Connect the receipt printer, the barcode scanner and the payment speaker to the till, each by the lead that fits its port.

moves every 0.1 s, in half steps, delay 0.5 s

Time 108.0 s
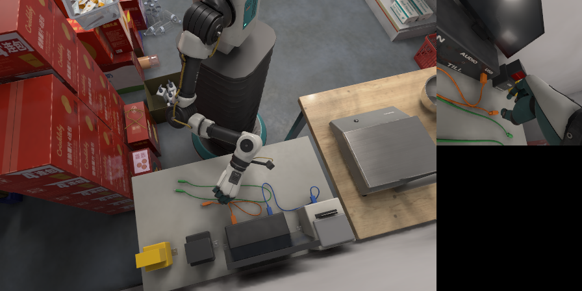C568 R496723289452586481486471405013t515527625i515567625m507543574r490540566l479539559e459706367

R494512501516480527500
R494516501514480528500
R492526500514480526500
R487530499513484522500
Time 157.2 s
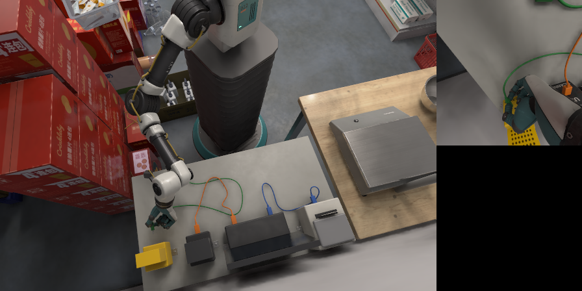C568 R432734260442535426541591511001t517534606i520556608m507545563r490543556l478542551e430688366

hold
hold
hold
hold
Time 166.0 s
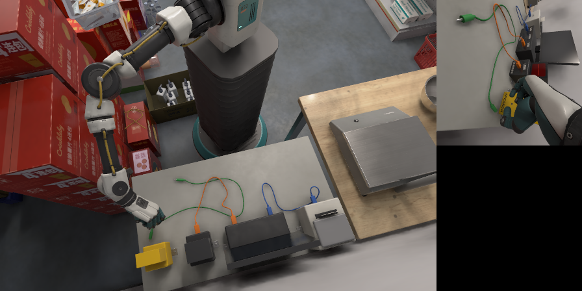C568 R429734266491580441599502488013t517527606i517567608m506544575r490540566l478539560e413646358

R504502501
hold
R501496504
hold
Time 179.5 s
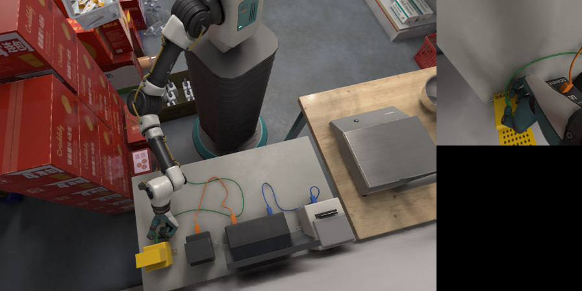C568 R435737251461527412550586505009t517529606i519564607m506543570r490540561l478540555e428687367

Rr500500502
hold
hold
hold
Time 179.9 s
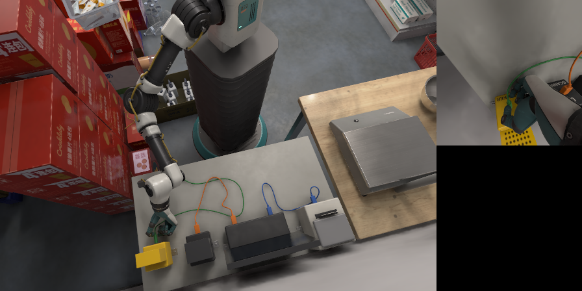C568 R434738254461527412550586505010t518530606i518565607m506544573r490540563l478539557e425686369

R501496504
hold
R501496504
R503496503
Rt500505500i500495500
hold
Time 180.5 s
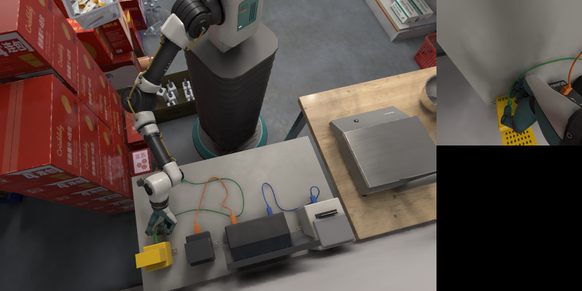C568 R433738255461527412550586505010t518530606i518565607m506544574r490540566l479539559e424685370

Ri501495500
Ri501495500
Ri501495500
Rt500501500i500495500
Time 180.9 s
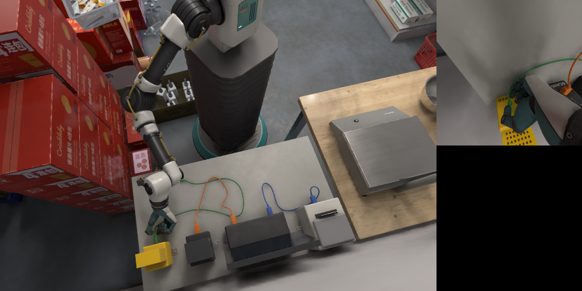C568 R433738255461527412550586505009t518530606i518565607m506544574r490540566l479539559e423685370

Rt500503500i500495500
Ri500498500
Rt500500499
Rt500503498i501496497m500500499r500500499l500500499
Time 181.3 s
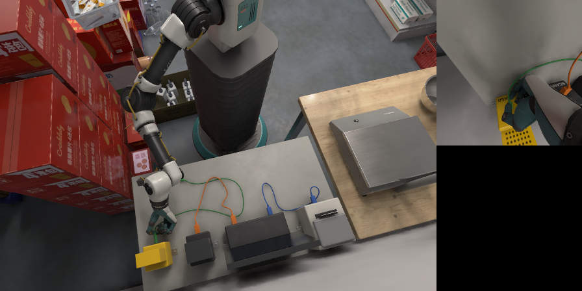C568 R433738255461527412550586505001t518535606i519558608m506544574r490540566l479539559e423685370

Rt500505497i501493496m500500497r500500497l500500497
hold
Rt501505498i501494497m500500497r500500497l501500497
R504494499m500500497r500500497
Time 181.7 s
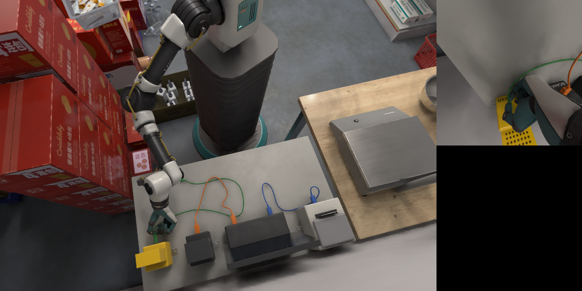C568 R434738255461527412550586505000t518536606i519555609m506544574r490540566l479539559e423685370

R503494497m500500497l501501498
R505494495m500500497r500500497l500500498
R505494493
Rm500500497r500501497l500500498
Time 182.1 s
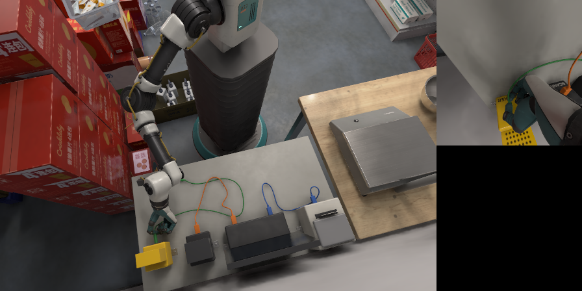C568 R434738255461527412550586505000t517536606i519554608m506544571r490540563l479539557e423685370

hold
Rm500500497l500501498
Rm500501498r499501499
Rt500507497i501493496m500501498l500501499
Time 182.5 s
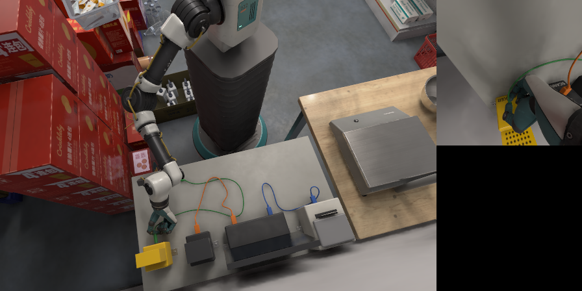C568 R434738255461528412550586505000t518536606i519554608m506544567r491540559l479540554e424685369

R504496491t501507497r499501499l500501499
R506496491r500501499
R508494488r500501499
hold
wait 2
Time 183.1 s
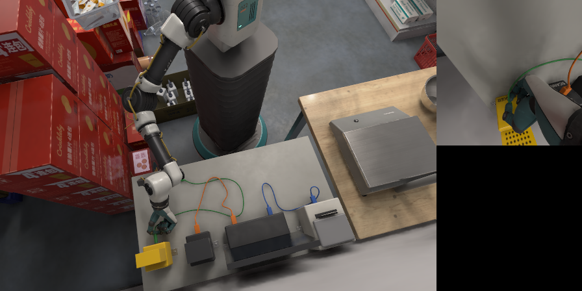C568 R434738255461528412550586505000t518535606i519554608m507545563r490542557l478541551e425686369

R505492487
R507492484t500508497
R509492484i501493497
R508492482
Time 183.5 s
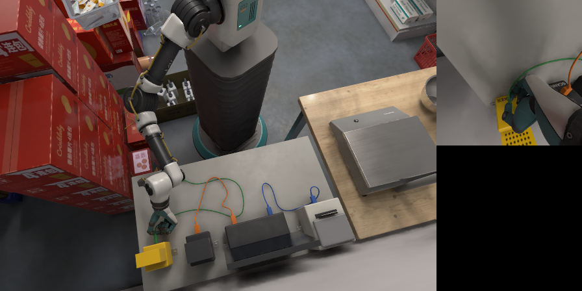C568 R434738255461528412550586505000t519535606i519554607m507545563r490543556l478541551e425686369

hold
hold
hold
R506492489
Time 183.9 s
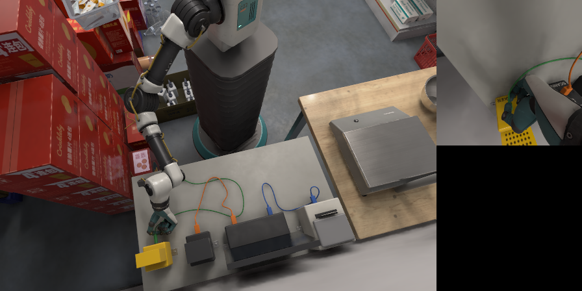C568 R434738254461528412550586505000t520535605i519554606m507545563r490543556l478541551e426687369

R507492486
hold
hold
R504492491
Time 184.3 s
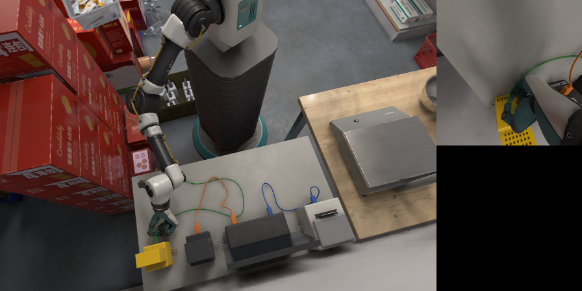C568 R434738253461528412550586505000t520535606i519554606m507545563r490543556l478541551e427687368

R502494498
R500496502
R499496506
hold
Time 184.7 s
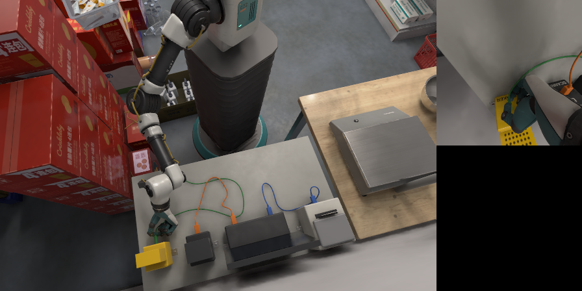C568 R434739253461528412550586505000t520535606i519554606m507545563r490543556l478541551e428687368

hold
hold
Rt499506497i501495497m500500501r500500501l500500501
Rt499501499i500502499m500499505r500499504l501498502
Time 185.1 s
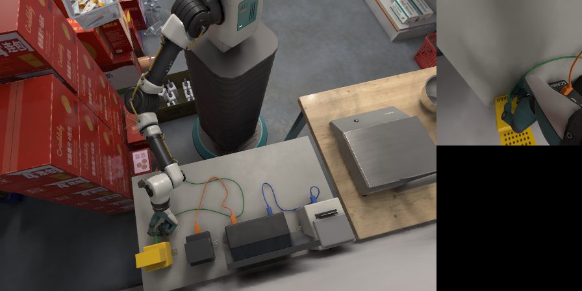C568 R434738254462527412550586505000t519535606i519554607m507545563r490543556l478541551e426686369

Rt499495500i499509500m500499509r500498508l501498505
Rt499493501i498511500m500499505r500499506l501498507
Rt500493502i499509501m500500502r500500503
Rt500497500m500500502r500500502l500500503
Rm500500504r500500502
Rl500500501
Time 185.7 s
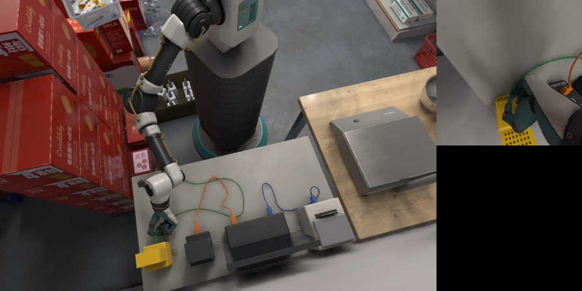C568 R434738254461527412550586505001t518534606i519557607m507544568r490541560l479540553e425686369

R506496509t499499500i499503500r500499501
R515494521r500499501
R515476534t500499500i500503500
R510448539
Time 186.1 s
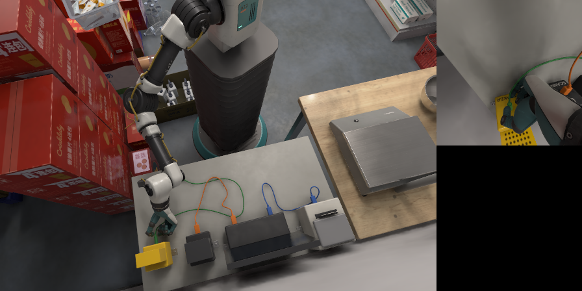C568 R434738254461527412550586505011t518528607i518565608m507543572r490541564l479539559e425686369

R515434540498502500500
R525440540500506498500i500499500
R531452538499512496500
R530462536496522493500
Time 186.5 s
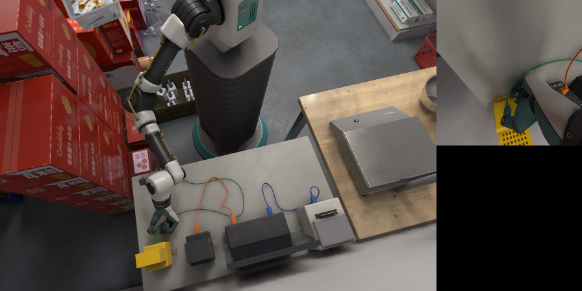C568 R436737257461528412550586505013t517527607i517568608m507543574r490540566l479539559e421684371

R528472535493530487500
R526478535492532481500
R524484534491532479500
R521490532489532478500
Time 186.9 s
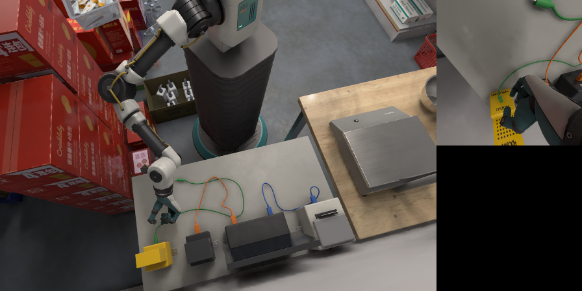C568 R440726266458527413551586502014t517527607i517567608m507543574r490540566l479539559e410662368

R519494531489532476500
R519496531489530478500
R518496529489530478500
R518498527489530478500
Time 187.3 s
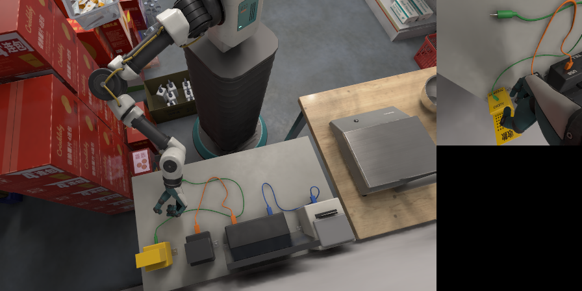C568 R445721273444529423559579486013t518527607i517567608m507543574r490540566l479539559e410656366

R518498527489530478500
R518500527489530478500
R518500525489530478500
R518500525489530478500
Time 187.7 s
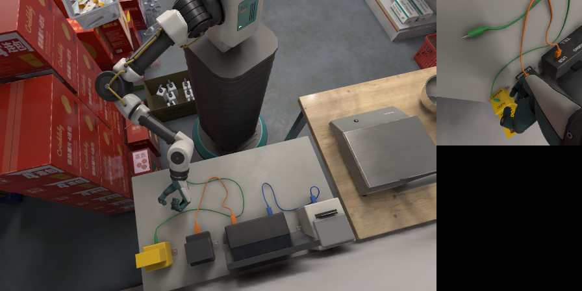C568 R448721280433534434567566466013t518527607i517567608m507543574r490540566l479539559e411668372

R518502525490530480500
R518502525490530480500
R518502525490530480500
R518502525490532480500
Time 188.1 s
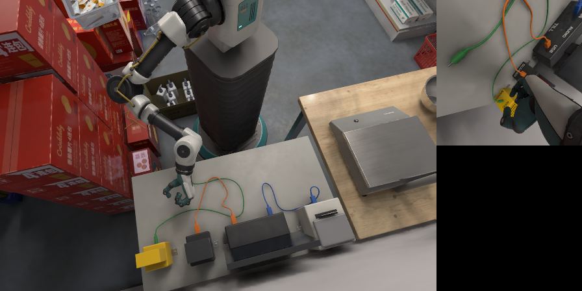C568 R451722285426541447567552447013t518527607i517567608m507543574r490540566l479539559e415680377

R518502525490532480500
R518502525490532480500
R518502525490532482500
R517502523490532482500
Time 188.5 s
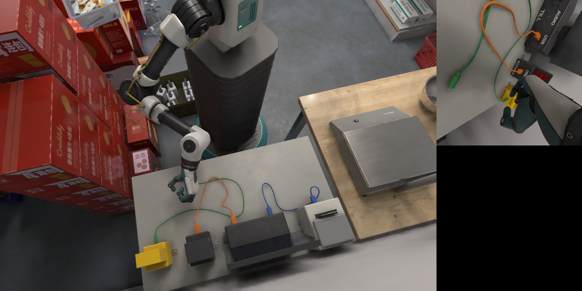C568 R454723291423550460560537429013t518527607i517567608m507543574r490540566l479539559e421691382

R517504523490532482500
R516504525490532482500
R516506525490532484500
R516508525490534484500
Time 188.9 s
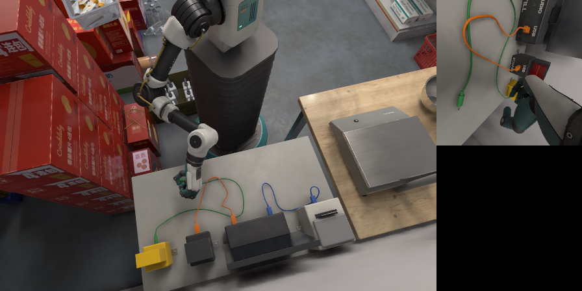C568 R457724297423559474547523415013t518527607i517567608m507543574r490540566l479539559e430700386

R516512525490534484500
R515512523490534484500
R511518524491532486500
R507526521491530488500
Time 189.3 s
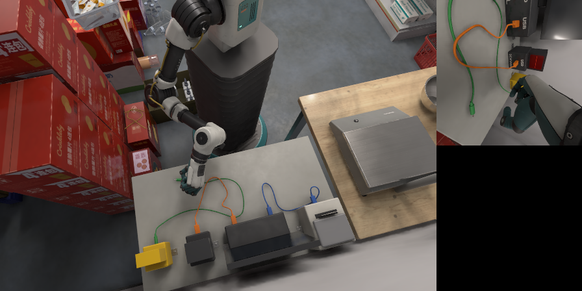C568 R460726302427567487528512405013t518527607i517567608m507543574r490540566l479539559e438706389

R501532516494524491500
R496530509497512495500
R493526506
R492518502
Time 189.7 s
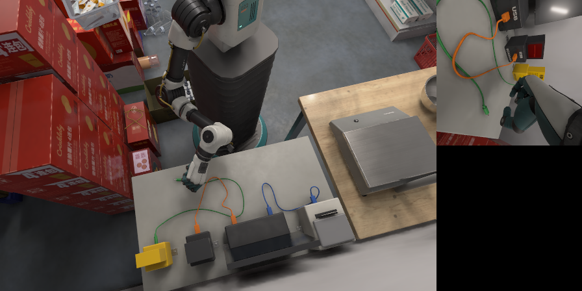C568 R463730307434575499505503400013t518527607i517567608m507543574r490540566l479539559e446711393

R494514501
R496510501
hold
R502500500
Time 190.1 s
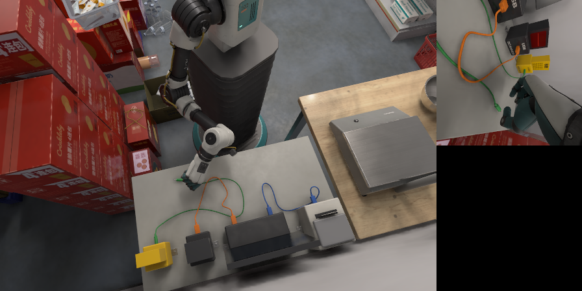C568 R463736310438578504494500400013t518527607i517567608m507543574r490540566l479539559e448712395

hold
R502498502
hold
R498504500
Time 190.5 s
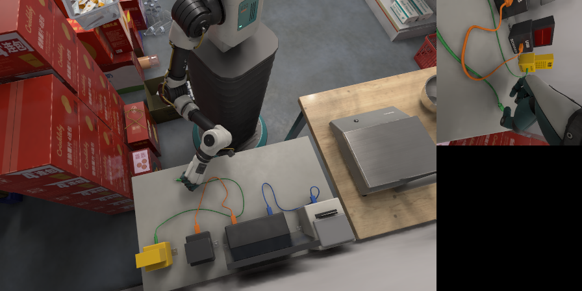C568 R461739310438578504494500400013t518527607i517567608m507543574r490540566l479539559e446712396

R490516500
R484526499
R482530502500498498500
R484524501
R486520501
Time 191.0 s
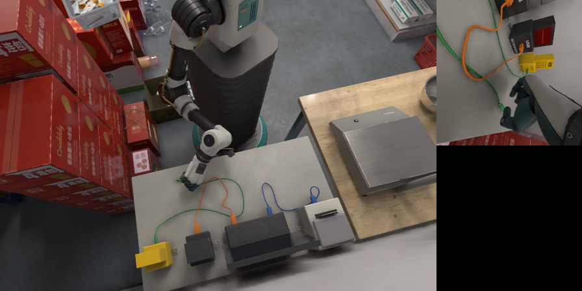C568 R461740310438578504494500400013t518527607i517567608m507543574r490540566l479539559e446712396

R492514502
R496510501
R498506500
hold
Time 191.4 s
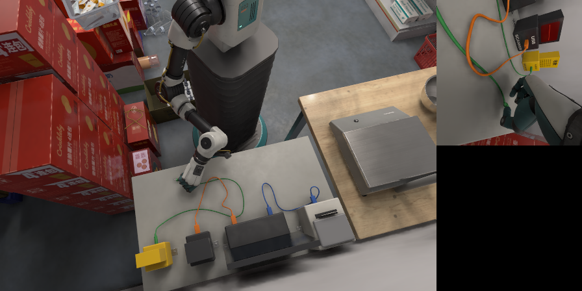C568 R457746310439579503495500400013t518527607i517567608m507543574r490540566l479539559e442710398

hold
Rt500505500i500495500
hold
Ri501495500
